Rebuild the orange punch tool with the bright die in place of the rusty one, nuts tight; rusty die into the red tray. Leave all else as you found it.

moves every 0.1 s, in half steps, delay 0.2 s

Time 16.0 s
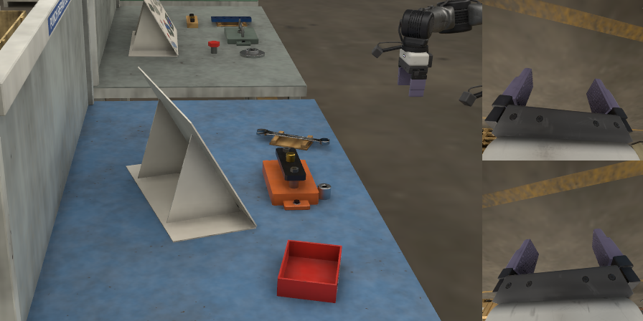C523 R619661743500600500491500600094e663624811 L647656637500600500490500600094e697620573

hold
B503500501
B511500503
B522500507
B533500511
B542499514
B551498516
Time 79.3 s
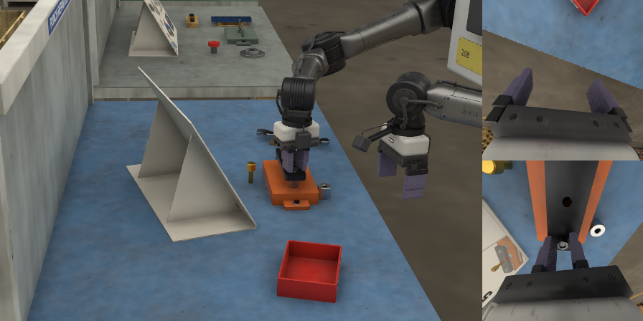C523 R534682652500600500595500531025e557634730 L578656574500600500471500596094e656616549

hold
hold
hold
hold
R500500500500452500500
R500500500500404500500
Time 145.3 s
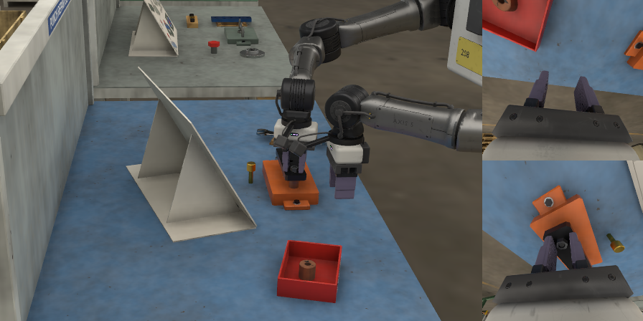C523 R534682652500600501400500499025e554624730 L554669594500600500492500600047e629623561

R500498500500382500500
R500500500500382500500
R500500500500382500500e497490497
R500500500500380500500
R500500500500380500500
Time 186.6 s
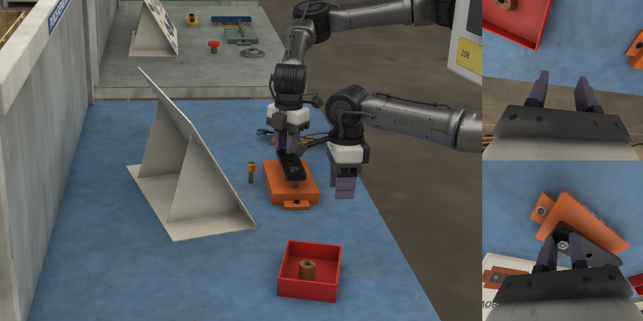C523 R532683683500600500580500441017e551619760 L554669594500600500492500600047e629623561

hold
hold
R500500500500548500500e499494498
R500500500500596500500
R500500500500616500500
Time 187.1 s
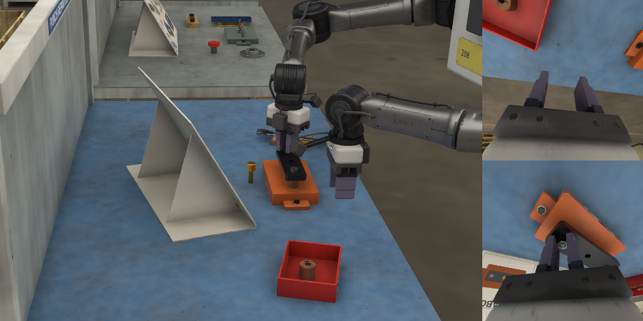C523 R532683683500600500579500438016e551619760 L554669594500600500492500600047e629623561

R500500500500618500500
R500500500500616500500
R500500500500616500500e503508503
R500500500500618500500
R500500500500618500500
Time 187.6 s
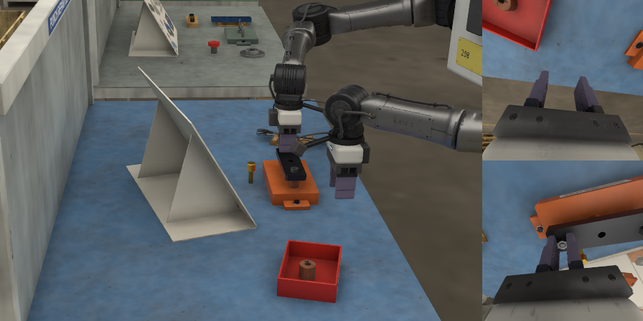C523 R532683683500600500485500401016e551622760 L554669594500600500492500600047e629623561

R500500500500616500500e502510499
R499500498500618500500
R499500498500618500500
R499500498500618500500
R499500498500616500500e503510500
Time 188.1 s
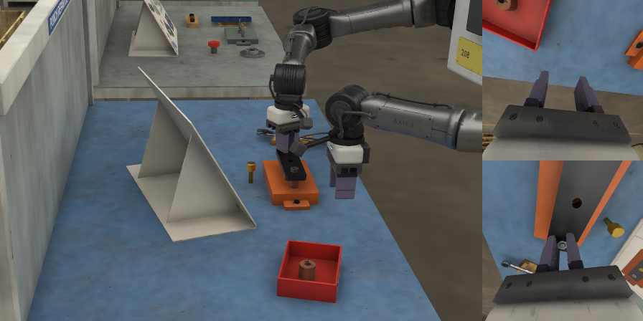C523 R532683683500600500406500467016e552625761 L554669594500600500492500600047e629623561

R499500498500616500500
R499500498500618500500
R499500498500618500500
R499500498500616500500e503512500
R499500498500616500500
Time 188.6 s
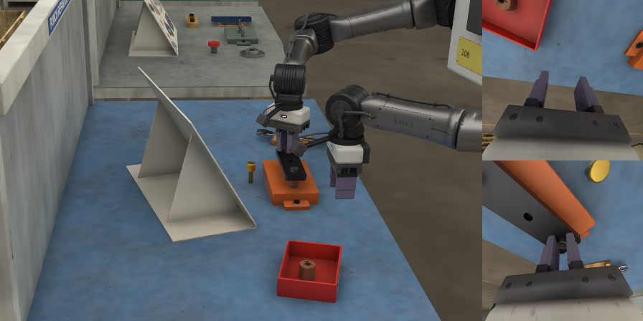C523 R532683683500600500426500567016e553629761 L554669594500600500492500600047e629623561

R497500500501616502500
R497500500501618502500
R497500500500618500500e506516501
R497500500500614500500
R497500500500592500500
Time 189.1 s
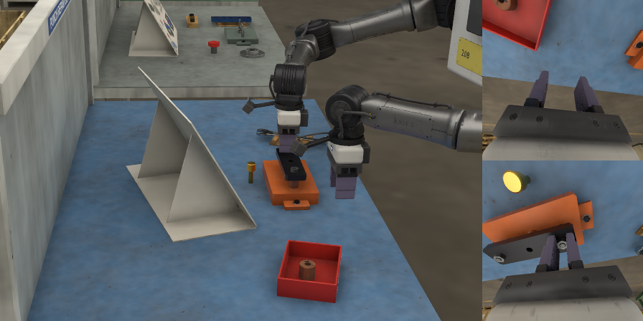C523 R532683683500600500524500597016e554634761 L554669594500600500492500600047e629623561

R497500500500568503500
R497500500500538503500
R499500498500516500500
hold
R499500498
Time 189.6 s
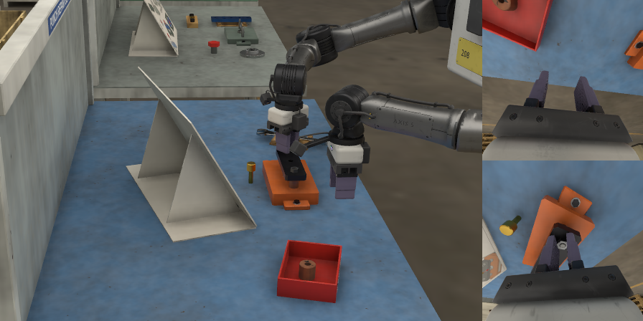C523 R532683683500600500575500566017e555636761 L554669594500600500492500600047e629623561

R499500498500502500519
hold
hold
hold
hold
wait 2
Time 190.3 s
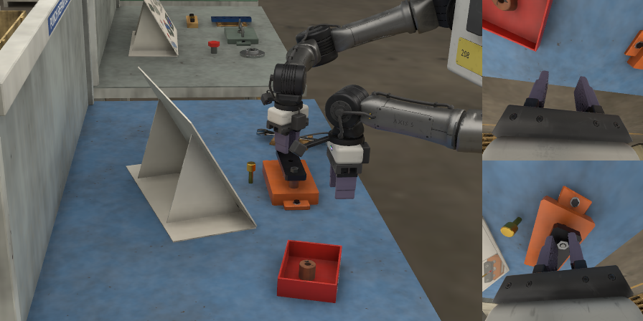C523 R531683682500600500576500565031e555636760 L554669594500600500492500600047e629623561

hold
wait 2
R501486502
R502470506
R506452523500504500500
R515446550500508500510e499474552
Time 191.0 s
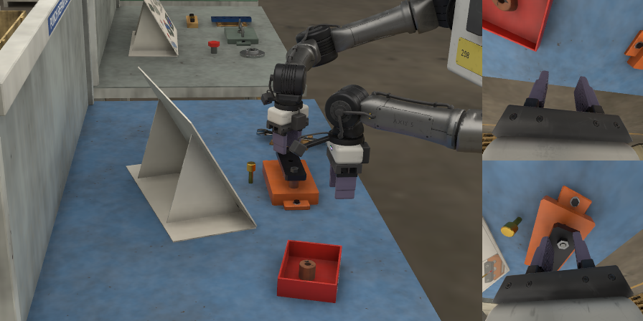C523 R532681683500600500576500565036e555635761 L554669594500600500492500600047e629623561

R525464578500510500500e509480580
R530494597500512500500e522494599
R535510606499514498500
R535510606502514499500
R535510606502514499500
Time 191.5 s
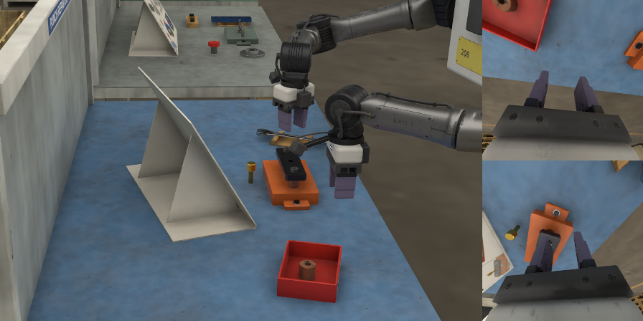C523 R537673700499600500581501558046e559632782 L554669594500600500492500600047e629623561

R534510604500514500500
R534510607500514500500
R534510607502512499500
R534510604500512497500
R534514601499514498500
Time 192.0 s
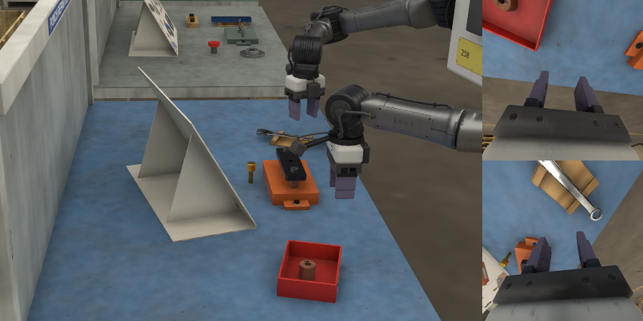C523 R547676729499600500588501547046e573629809 L554669594500600500492500600047e629623561

R529536585500512500500e560470567
R521560563502508499500e543484543
R510564534e523508515
R503554510500502500500e510518502
R500532500
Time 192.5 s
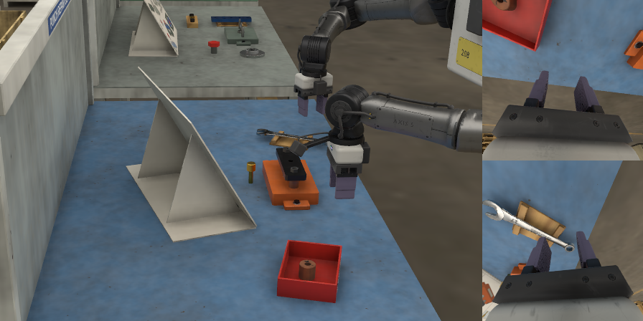C523 R554683750500600500592500539046e586624823 L554669594500600500492500600047e629623561

hold
hold
hold
hold
hold
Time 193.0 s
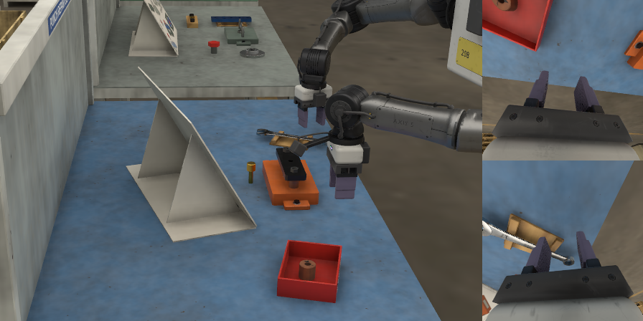C523 R554691751500600500592500538046e587626823 L554669594500600500492500600047e629623561

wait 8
R491496492500482500500
R481488480500460500500
R468482467500438500500
R461480462500424500500
R457486460500418500500
R461498465500424500500
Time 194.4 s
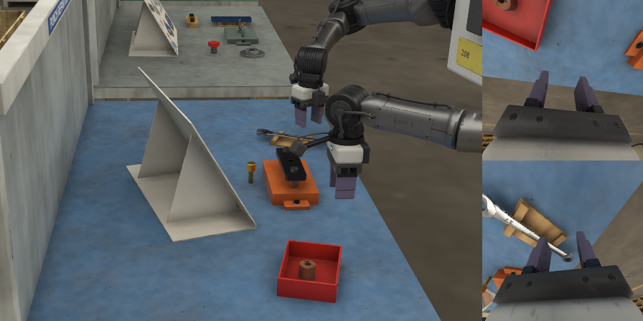C523 R549688746500600500575500567046e582628818 L554669594500600500492500600047e629623561

R475516476500450500500e477504475
R491526489500478500500
R497520497
hold
hold
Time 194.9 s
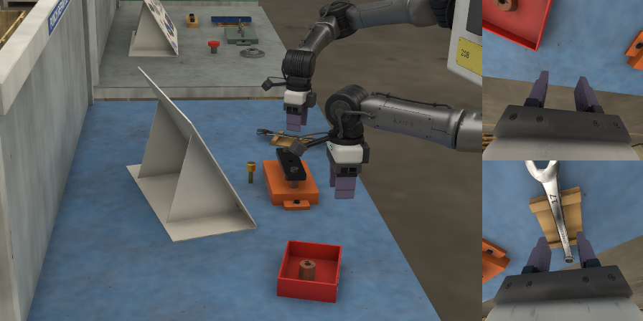C523 R542691740500600500537500593046e576630812 L554669594500600500492500600047e629623561

hold
hold
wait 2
R500516500
R500532500
R503538500
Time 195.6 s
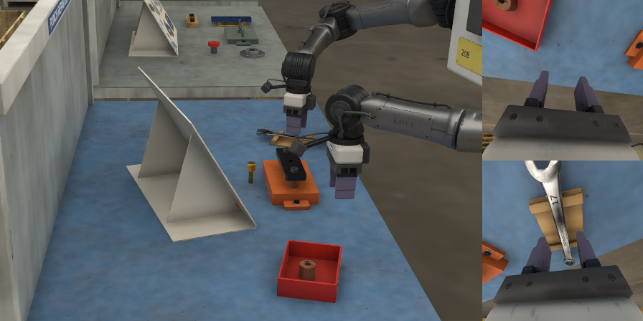C523 R542692740500600500537500593046e576630812 L554669594500600500492500600047e629623561

R503532500
R500518500
hold
hold
R500500500500500500460
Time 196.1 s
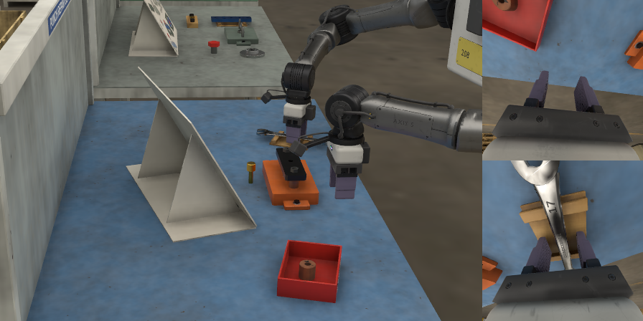C523 R542698740500600500537500593046e577633811 L554669594500600500492500600047e629623561

R500500500500500500460
R500500500500500500460
R500500500500500500460
hold
hold
hold
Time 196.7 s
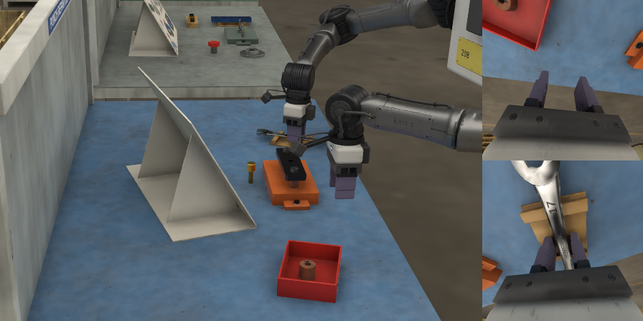C523 R542698740500600500537500593019e577633811 L554669594500600500492500600047e629623561

hold
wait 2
R500484500
R500464500
R498440501
R499424496500496500500
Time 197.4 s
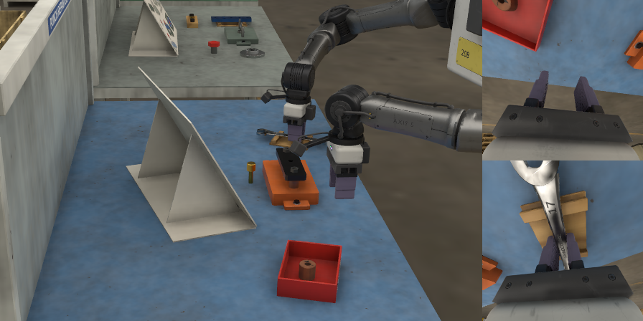C523 R543697740500600500537500593017e577632811 L554669594500600500492500600047e629623561

R501422479500470500500
R503432459500438500500
R506458441500414500500e464488462
R506486435500402500500e462500451
R508500431500398500500e462502448
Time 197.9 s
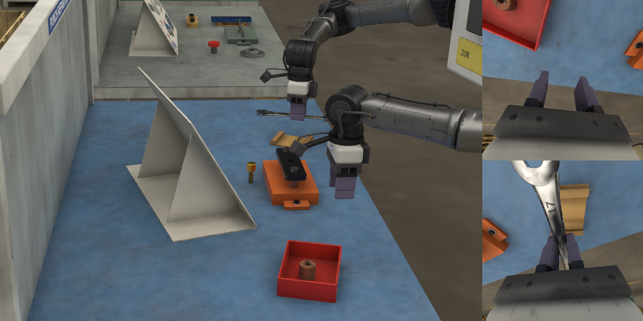C523 R543678734500600500508500600017e572626809 L554669594500600500492500600047e629623561

R508502431500398500500
R507506432500400500500
R505514437500410500500
R502526455498440501500
R500534474498474501500
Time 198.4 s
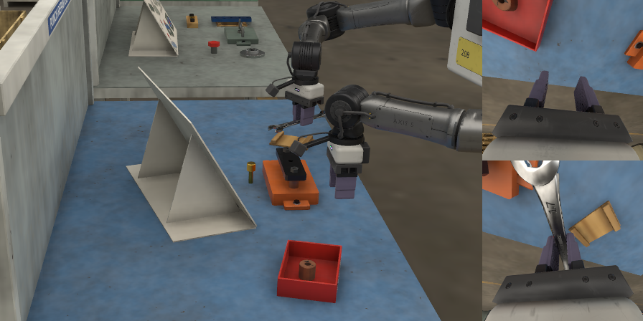C523 R545679716500600500425500566017e563628794 L554669594500600500492500600047e629623561

R500524490500494500500
R498508491
R498498491
R499498493
R505498493
